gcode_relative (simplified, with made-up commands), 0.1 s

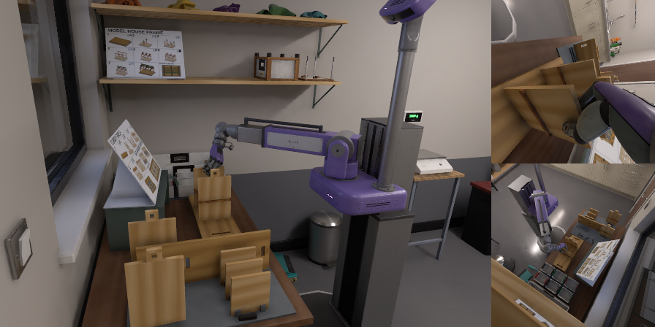R 566 -314 213, 56 -3 -83, -9 99 -10, 10, tips 15 31 123, 21 57 122, 5 56 123, -12 53 120, -27 53 107. Base. Camera 820 1174 757, -27 -91 -31, -96 27 3

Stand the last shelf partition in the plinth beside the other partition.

G91 G1 X0.0 Y0.0 Z0.0 A0.0 B0.0 C0.0 S15.5
M100 (thumb) 0.0 -3.1 -0.2
M100 (index) 0.0 3.3 1.1
M100 (middle) 0.0 4.3 1.0
M100 (ring) 0.0 3.0 -0.1
M100 (little) 0.1 3.8 1.2
